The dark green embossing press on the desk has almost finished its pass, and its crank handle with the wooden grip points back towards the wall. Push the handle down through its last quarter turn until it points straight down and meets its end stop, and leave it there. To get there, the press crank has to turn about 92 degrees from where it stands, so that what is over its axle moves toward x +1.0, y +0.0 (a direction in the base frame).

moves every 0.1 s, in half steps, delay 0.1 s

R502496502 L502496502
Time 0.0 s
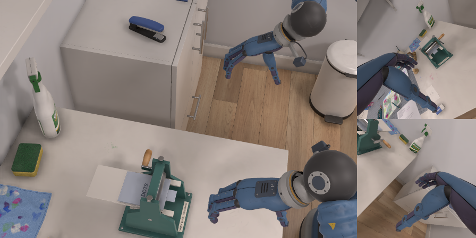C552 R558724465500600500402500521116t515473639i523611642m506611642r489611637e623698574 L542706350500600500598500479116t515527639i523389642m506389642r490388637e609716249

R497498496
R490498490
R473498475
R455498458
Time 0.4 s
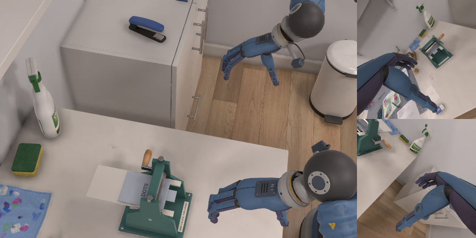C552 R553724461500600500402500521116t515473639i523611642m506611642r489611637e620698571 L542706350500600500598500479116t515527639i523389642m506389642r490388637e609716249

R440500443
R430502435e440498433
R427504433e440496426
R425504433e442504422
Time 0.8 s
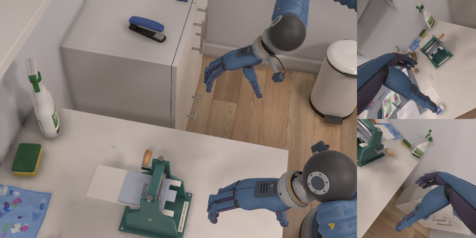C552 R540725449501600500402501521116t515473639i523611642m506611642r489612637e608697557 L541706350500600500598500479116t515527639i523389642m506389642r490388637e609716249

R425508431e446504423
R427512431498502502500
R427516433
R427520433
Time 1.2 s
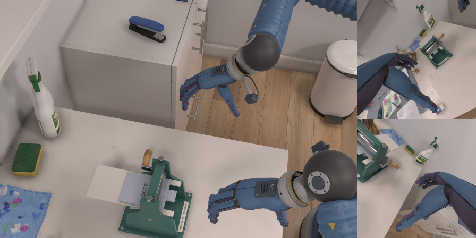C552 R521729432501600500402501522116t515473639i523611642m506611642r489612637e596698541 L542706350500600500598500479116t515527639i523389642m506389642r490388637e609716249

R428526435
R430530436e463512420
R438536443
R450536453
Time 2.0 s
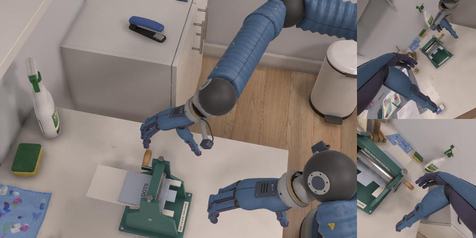C552 R501742415501600500402501522116t515473639i523611642m506611642r489612637e586704518 L542706350500600500598500479116t515527639i523389642m506389642r490388637e609716249

hold
hold
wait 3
R505494503
R505492503
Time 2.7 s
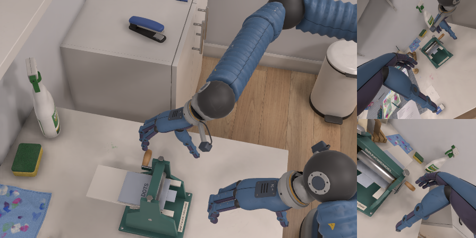C552 R501742415500600500402500522116t515473639i523611642m506611642r489612637e586704518 L542706350500600500598500479116t515527639i523389642m506389642r490388637e609716249

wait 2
R502496502
hold
R502502502
R500508500
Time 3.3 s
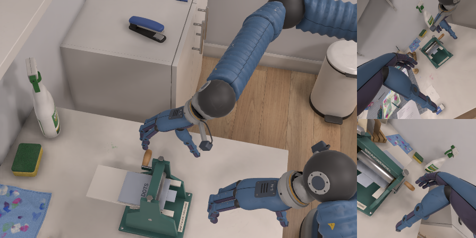C552 R501742415500600500402500522116t515473639i523611642m506611642r489612637e586704518 L542706350500600500598500479116t515527639i523389642m506389642r490388637e609716249

R500516498
R499522496e495510487
R498526498
R498524500
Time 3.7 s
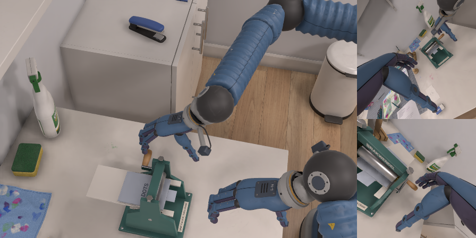C552 R500747414500600500402500522116t515473639i523611642m506611642r489612637e586706517 L542706350500600500598500479116t515527639i523389642m506389642r490388637e609716249

R498526502
R500528502
R506534501
R510536500
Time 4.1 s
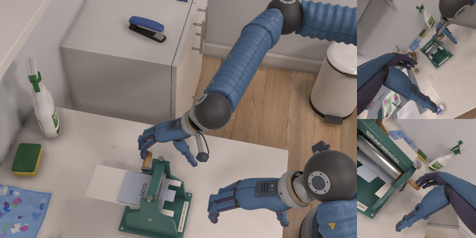C552 R500755414500600500402500522116t515473639i523612642m506612642r489612637e586710517 L542706350500600500598500479116t515527639i523389642m506389642r490388637e609716249

R516536499e502522498
R522534498e502518498
R528528496i500498500m500498500
R531526494i500497501
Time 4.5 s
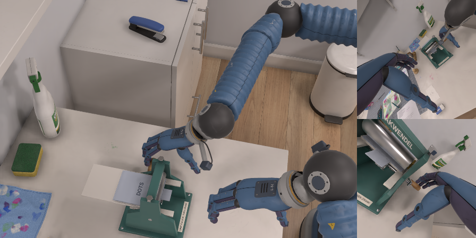C552 R505763413500600500402500522116t515473639i523613641m506613642r489612637e587714519 L542706350500600500598500479116t515527639i523389642m506389642r490388637e609715249

R529518494
R530510496500500500500m500497501
R526504497i500497501
R524502495i499496501m500497501
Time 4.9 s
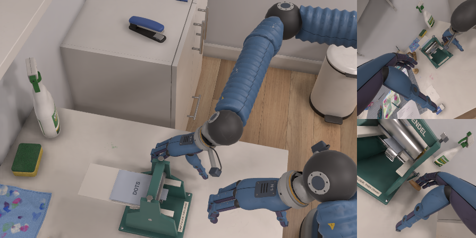C552 R509765412500600500402500522116t515473639i523612642m506612642r489612637e588716520 L542706350500600500598500479116t515527639i523389642m506389642r490388637e609715249

R520500498
R518498498m500497500
R516496499
R514496499
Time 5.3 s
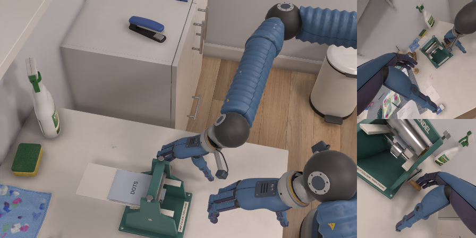C552 R513766411500600500402500522116t515473639i523613642m506613642r489612637e588717520 L542706350500600500598500479116t515527639i523389642m506389642r490388637e609715249

R510496500i500496501
Ri500494501m500495501
Ri500493501m500494501
Ri499492502m500493501
Rm500492501
R502492500i499491502
R496486503m500491501e496492493
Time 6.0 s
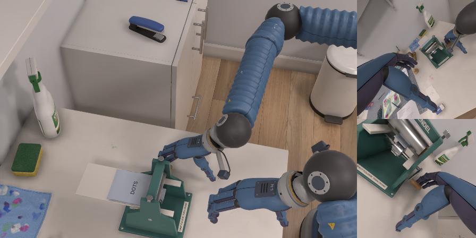C552 R513766412500600500402500522116t515473639i523614641m506614642r489612637e588717520 L542706350500600500598500479116t515527639i523389642m506389642r490388637e609715249

R493470505i499491502e495482493
R489452508
R499434515i500499500m500501500
R514420520i501505499m500505499
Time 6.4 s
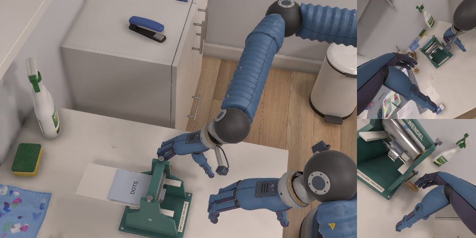C552 R512757413500600500402500522116t515473639i522605643m506606643r489612637e588712521 L542706350500600500598500479116t515527639i523389642m506389642r490388637e609716249

R533416522i501506499e506460521
R547416523m500503500e507458523
R556422527e510464529
R561436529e512474530
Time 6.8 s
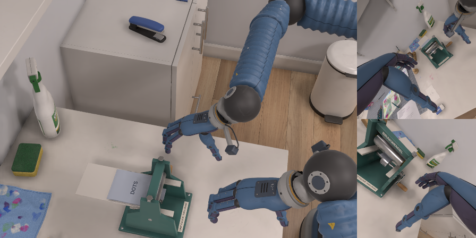C552 R519742417499600500402499522116t515473639i523610642m506611642r489612637e590703528 L542706350500600500598500479116t515527639i523389642m506389642r490388637e609716249

R556446525
R549460521
R536474515
R520482510
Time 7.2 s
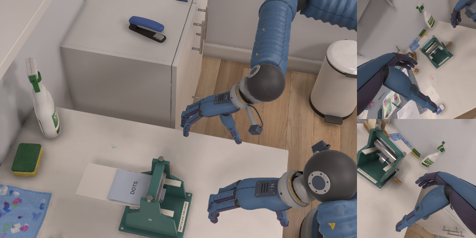C552 R530732422499600500402499522116t515473639i523610642m506611642r489612637e593700534 L542706350500600500598500479116t515527639i523389642m506389642r490388637e609716249

R511490506
hold
hold
hold
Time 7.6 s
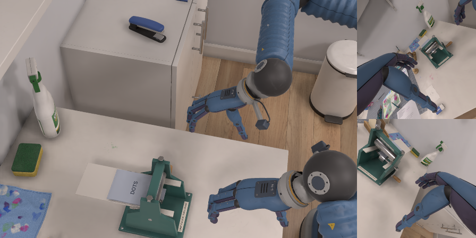C552 R532731423500600500402500522116t515473639i523610642m506611642r489612637e593699534 L542706350500600500598500479116t515527639i523389642m506389642r490388637e609716249

hold
hold
hold
hold
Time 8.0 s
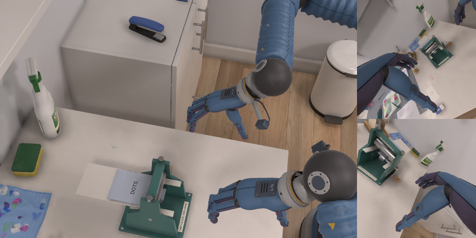C552 R532731423500600500402500522116t515473639i523610642m506611642r489612637e593699534 L542706350500600500598500479116t515527639i523389642m506389642r490388637e609716249

hold
hold
hold
hold
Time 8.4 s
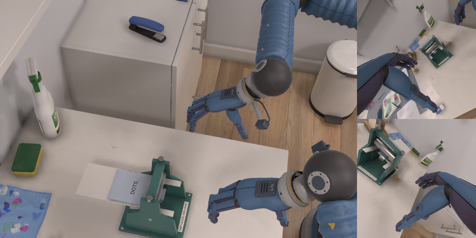C552 R532731423500600500402500522116t515473639i523610642m506611642r489612637e593699534 L542706350500600500598500479116t515527639i523389642m506389642r490388637e609716249

done
